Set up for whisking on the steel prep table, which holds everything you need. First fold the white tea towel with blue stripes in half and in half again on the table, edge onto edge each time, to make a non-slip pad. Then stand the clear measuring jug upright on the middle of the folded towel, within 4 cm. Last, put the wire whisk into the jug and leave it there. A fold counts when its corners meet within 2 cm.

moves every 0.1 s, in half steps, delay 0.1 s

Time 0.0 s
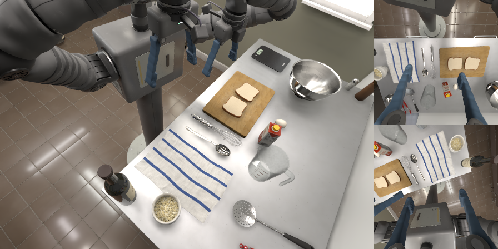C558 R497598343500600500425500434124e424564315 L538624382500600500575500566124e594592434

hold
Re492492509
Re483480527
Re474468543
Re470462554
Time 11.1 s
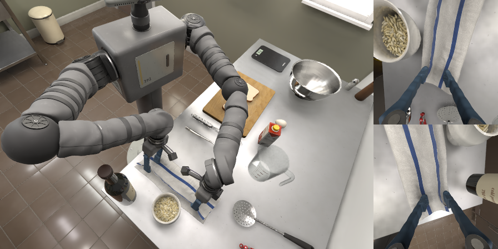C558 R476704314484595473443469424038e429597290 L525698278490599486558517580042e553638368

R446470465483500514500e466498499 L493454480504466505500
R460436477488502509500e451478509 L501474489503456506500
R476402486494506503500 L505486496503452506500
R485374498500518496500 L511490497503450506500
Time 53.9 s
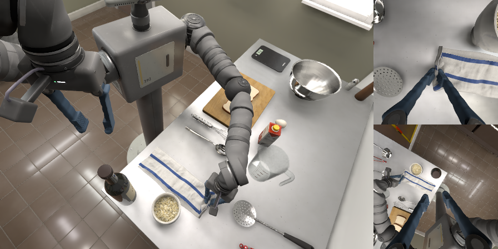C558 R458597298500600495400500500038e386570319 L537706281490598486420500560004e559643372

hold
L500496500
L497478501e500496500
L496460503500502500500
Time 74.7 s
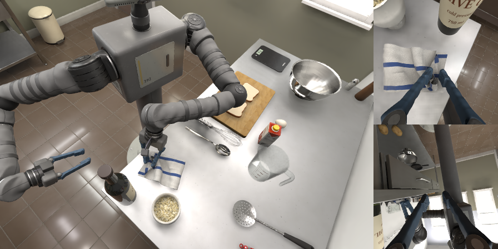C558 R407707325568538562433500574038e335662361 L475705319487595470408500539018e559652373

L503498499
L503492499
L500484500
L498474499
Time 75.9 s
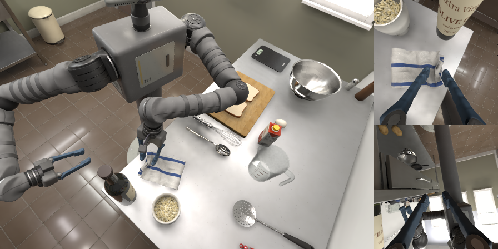C558 R407707325568538562433500574038e335662361 L475696318487595470408500539035e558646372

hold
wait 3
L516500488503498499496
L534500473506498497489
L562500450512496495500
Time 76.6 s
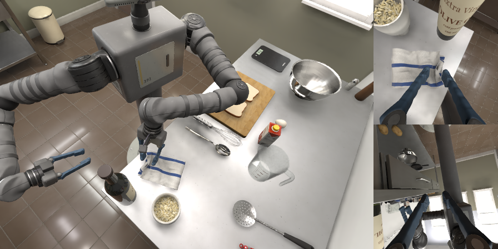C558 R407707325568538562433500574038e335662361 L477696317488595471408500538034e559645372

L584502432515494494482
L601502422517494494500e504478500
L607504416517494494496
L604508421517494494500
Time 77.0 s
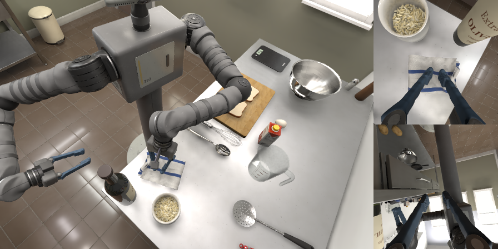C558 R407707325568538562433500574038e335662361 L491696305492598479407500536012e560641372

L592518430513496493500
L573532447
L552542465504498497500
L523546483
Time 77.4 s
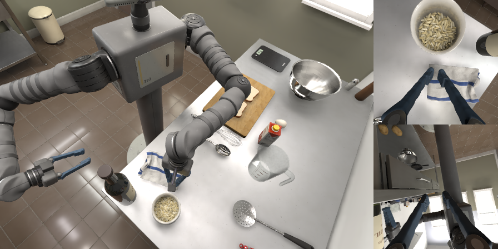C558 R407707325568538562433500574038e335662361 L503700296495599485406500534012e558640371

L503544495
L489540503
L485534506
L488524505
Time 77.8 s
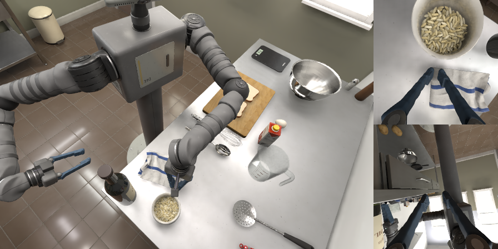C558 R407707325568538562433500574038e335662361 L503707296495599486406500534012e558644371

hold
hold
hold
hold
L497482501
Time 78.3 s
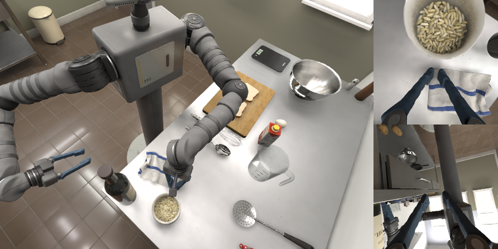C558 R407707325568538562433500574038e335662361 L502708296495599485406500534011e557645371

L494460503500498500503
L476444510498492499500e496474495
L454442520497484501507
L425456536496470500500
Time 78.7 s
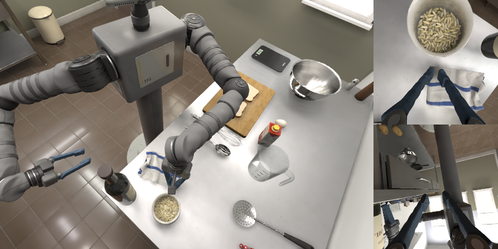C558 R407707325568538562433500574038e335662361 L499701297495599485405500530019e557642370

L401470550495460502504
L385480557495454502500
L385486557495454502500
L402490548495460502500
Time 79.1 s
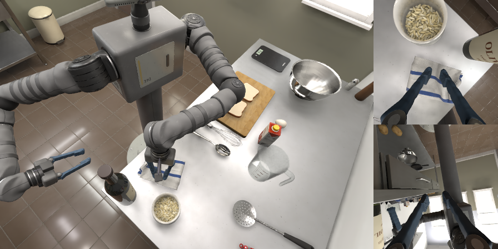C558 R407707325568538563433500574038e335662361 L483697305499598481400500508023e551641367

L426494539497470501500e455486482
L455496523497480501500e472484489
hold
L491500504500496500500
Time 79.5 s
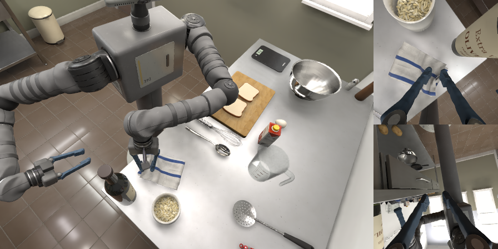C558 R407707325568538563433500574038e335662361 L474696310501598479400500494023e545639365

hold
hold
hold
L509504496502494501500
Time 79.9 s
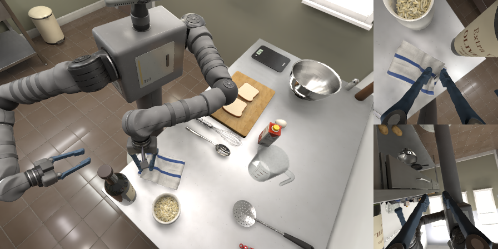C558 R407707325568538562433500574038e335662361 L473696310502598479400500494023e545639365

L517508491502486501497
L532514484503474502500
L543520476506464501494
L551524471508458502500
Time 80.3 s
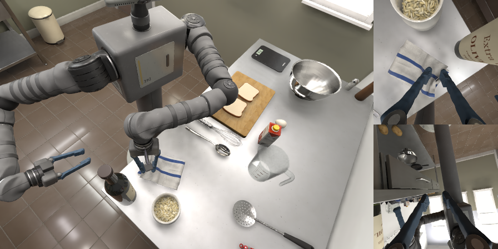C558 R407707325568538562433500574038e335662361 L477698308503598481401500483023e545640365

L554526469508454502491
L550524473506456501500
L540526479506460501500
L520530488
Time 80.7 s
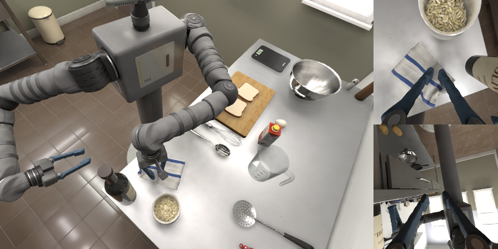C558 R407707325568538562433500574038e335662361 L485702304506599486408500460014e546642366

L501536498502486501500
L482530508500494500500e489506496
L468516516
L460492521
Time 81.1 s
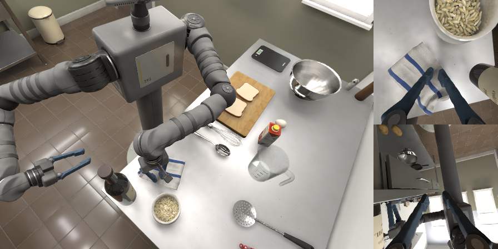C558 R407707325568538562433500574038e335662361 L484707304506599488411500454014e544644365

L459472523
L457466531
L455472539
L455488543
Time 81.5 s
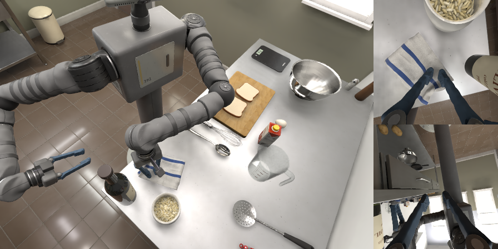C558 R407707325568538563433500574038e335662361 L477703309506599488411500454014e542641364

L463502541
L478518531
L492528523
L501534514
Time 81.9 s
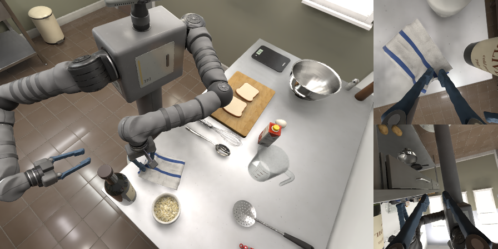C558 R407707325568538563433500574038e335662361 L473704314507599487411500454014e541642364

L503532511
L503524506
L501514503
hold
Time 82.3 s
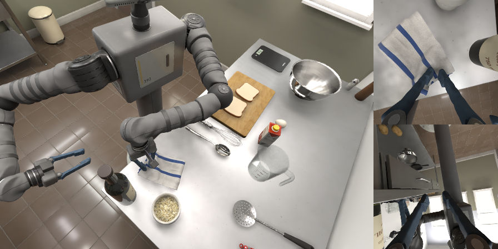C558 R407707325568538562433500574038e335662361 L473708315506599488411500454014e542644364

hold
L499500502
L500496500
L500494496
L497496489
L497498485
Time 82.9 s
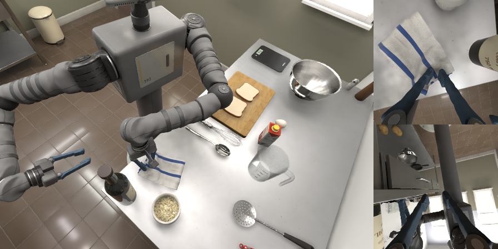C558 R407707325568538562433500574038e335662361 L473707315506599488411500454014e541644364

L496498482
hold
hold
L499500497
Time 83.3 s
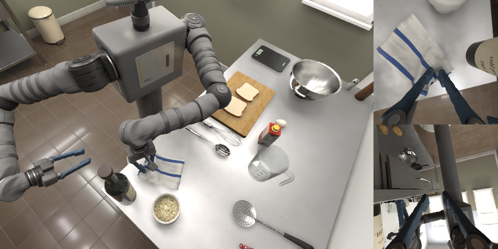C558 R407707325568538562433500574038e335662361 L472707313506599488411500454014e540643364

hold
hold
L500486500
L501470503
L505454507
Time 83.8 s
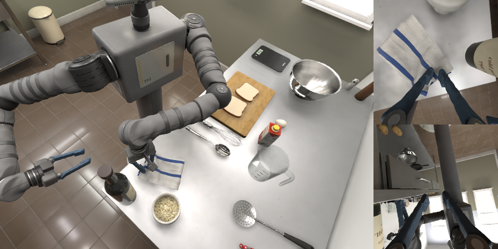C558 R407707325568538562433500574038e335662361 L472706313506599488411500454014e540642364

L510450515
L515454522
L518460526
L513474521
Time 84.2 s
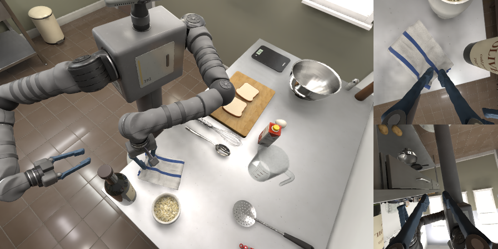C558 R407707325568538562433500574038e335662361 L474698315506599487411500454014e543638364

L509486512
hold
hold
hold
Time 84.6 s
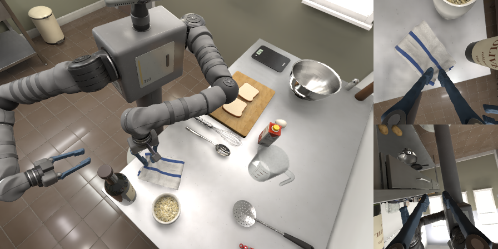C558 R407707325568538562433500574038e335662361 L475696317506599488411500454014e545636365

hold
L499500502500506500500
L501502503500512500505
L502502508500524500500e510506503
L503502511500532500509
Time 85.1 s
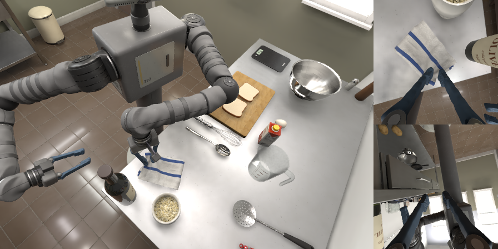C558 R407707325568538562433500574038e335662361 L476697317506599487409500459016e545636365

L504504514500540500500
L504504514502546501503
L506504515503548499500
L505504516503550499504
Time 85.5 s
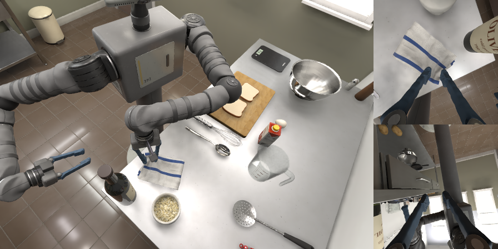C558 R407707325568538562433500574038e335662361 L476697320503599487402500481026e549637366

L505504516501550498500
L505504516502550501503
L503504515502548501500
L504506514502546501500
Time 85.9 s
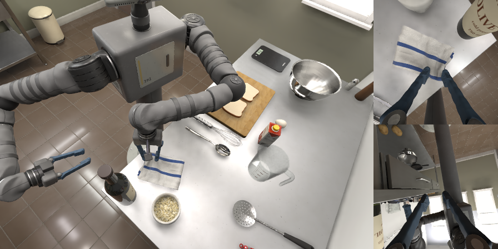C558 R407707325568538562433500574038e335662361 L477698322499599487400500508033e552635368

L505512516502538501500
L504518518500528500500
L504522521500516500500
L506524522
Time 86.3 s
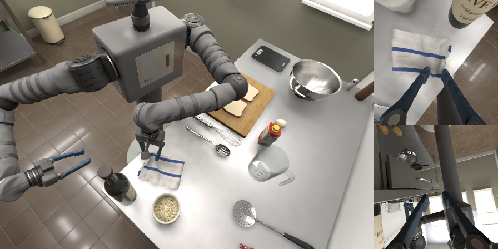C558 R407707325568538562433500574038e335662361 L477700325497599488403500526033e555636369

L508526523
L507526525e514524508
L507524525
L507524525
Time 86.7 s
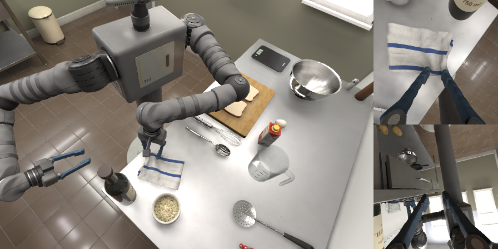C558 R407707325568538562433500574038e335662361 L478704328497599488404500527033e557639370

L505526519
L503526515
L501518510
hold
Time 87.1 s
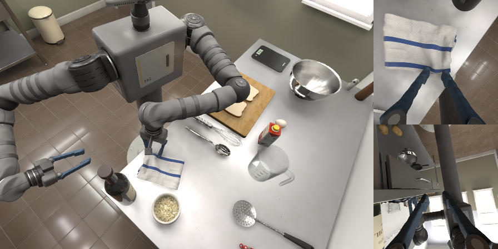C558 R407707325568538562433500574038e335662361 L479708331497599488404500527033e558642371

hold
hold
hold
L497488498502506501504
L491472495503514502509
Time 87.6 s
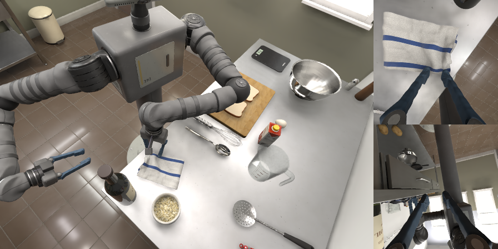C558 R407707325568538562433500574038e335662361 L479708331497599488404500527033e558642371

L484454488504522505500
L475446484506528506515
L466448479508532507500
L459458475509534508500
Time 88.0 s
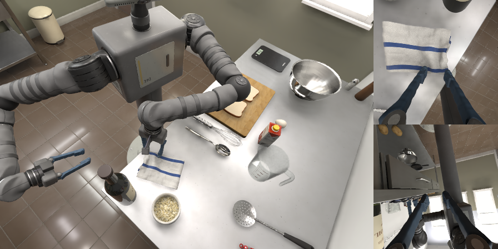C558 R407707325568538562433500574038e335662361 L477701330493599491408497538048e556637370

L461468476508530507500
L468478480504532505506
L480488487498556503500
L490494494493588501500e493480496
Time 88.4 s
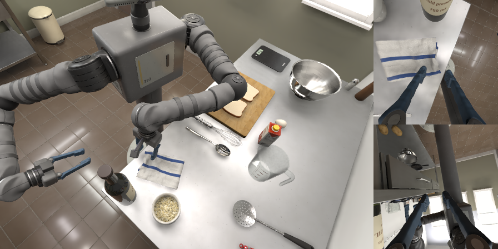C558 R407707325568538563433500574038e335662361 L471696326489599497416493554054e551634367

L497498498488614498500e500476500
L500500500486626497500e500472500
L500498500484630496500e499468502
L500500500486628497500
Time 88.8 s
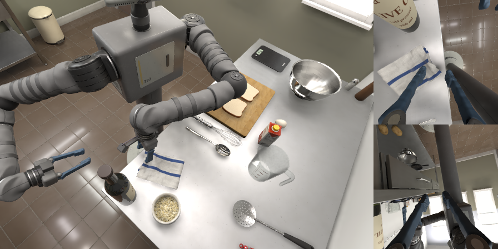C558 R407707325568538563433500574038e335662361 L470696326489599497460498592054e551630367

L495502497489600499500
L489506491497570501500
L481512485502548501500
L474514481505540503500
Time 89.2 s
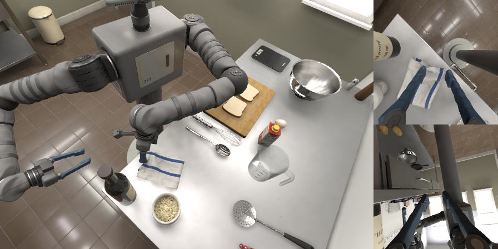C558 R407707325568538562433500574038e335662361 L469696325488599499512503599054e549627367

L474514481505534503500
L479512484505526503500
L487508490503516502500
hold
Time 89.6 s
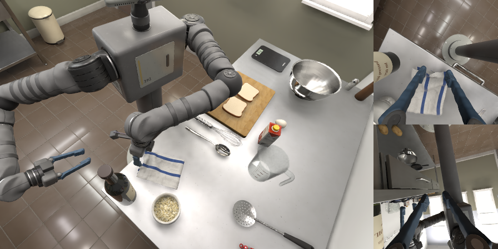C558 R407707325568538562433500574038e335662361 L465699322487599504530500596054e544628365

L497502498500504500500
hold
hold
hold
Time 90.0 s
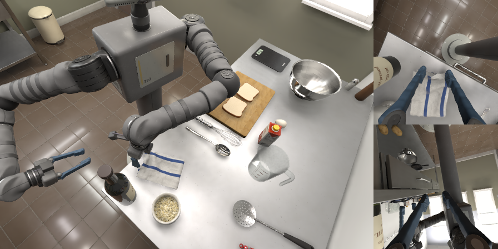C558 R407707325568538562433500574038e335662361 L465699322487599505532500595054e543628365

L499506497500508500500
L497512496502516501497
L495522493503526502500
L495528493503532502500
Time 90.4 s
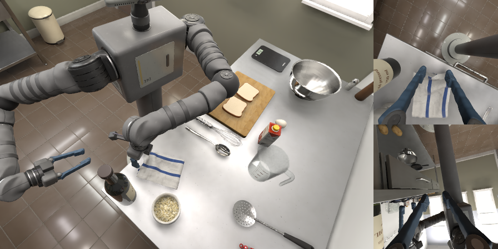C558 R407707325568538562433500574038e335662361 L465701321487599506538499592051e542628364

L498532492503528502500
L505532491502520501500
L514526492
L521518491
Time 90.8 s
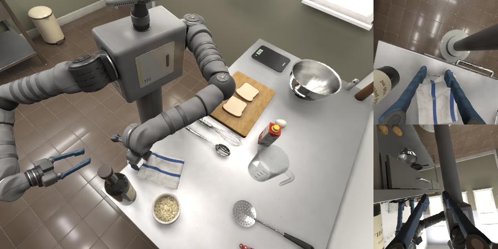C558 R407707325568538562433500574038e335662361 L465705320487599509550498587051e540631363

L519518495
L513520498
L507518499
hold
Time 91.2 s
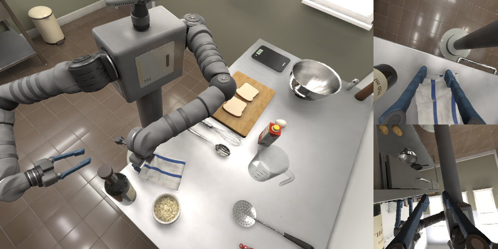C558 R407707326568538562433500574038e335662361 L467707319487599509551498586050e541632364

hold
hold
L502510501500500500507
hold
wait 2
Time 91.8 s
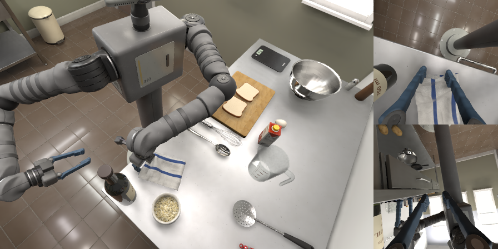C558 R407707326568538562433500574038e335662361 L467708319488599509551498586057e541632364

L502510501500500500507
L503510504
L504508505
L505508507
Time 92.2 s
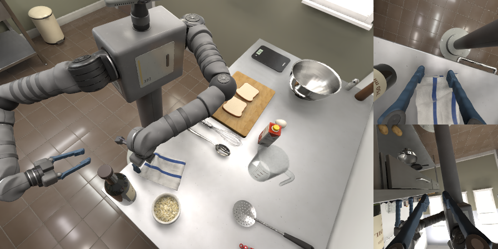C558 R407707326568538562433500574038e335662361 L467708319488599509551498586063e541632364

L507510508
L505510507
L503510506
hold
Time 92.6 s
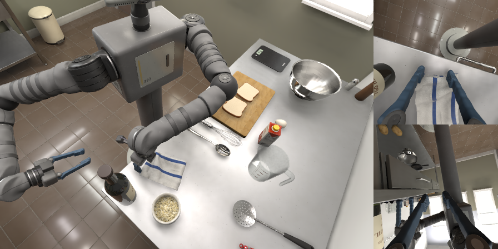C558 R407707326568538562433500574038e335662361 L468708320488599509551499586063e542631364

hold
hold
L501508503500500500508
hold
L502508505
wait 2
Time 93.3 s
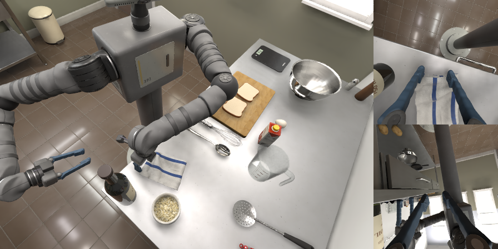C558 R407707325568538562433500574038e335662361 L468708321488599509551499586070e543631364

hold
hold
L503508504
L503508506
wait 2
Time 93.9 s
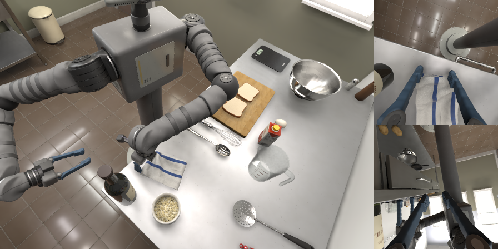C558 R407707326568538562433500574038e335662361 L469708321488599509551499586071e543631364

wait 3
L499502502
L499494502
L495482504
L491468504
L494450503e502478501
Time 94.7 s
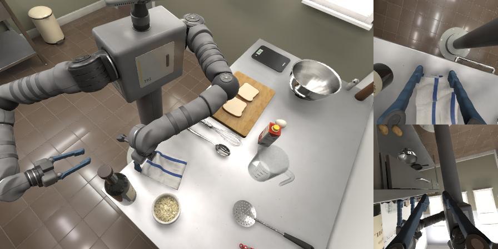C558 R407707325568538562433500574038e335662361 L468706322488599509551498586071e543630365

L498438499
L504434497
L505436498
L505454498
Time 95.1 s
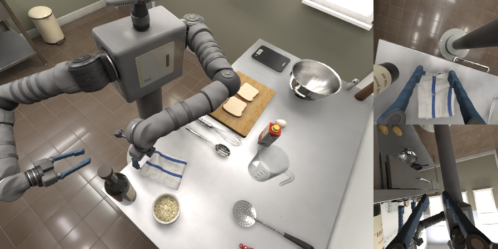C558 R407707325568538562433500574038e335662361 L468697322488599509551499586071e544625365

L503474499
hold
hold
hold
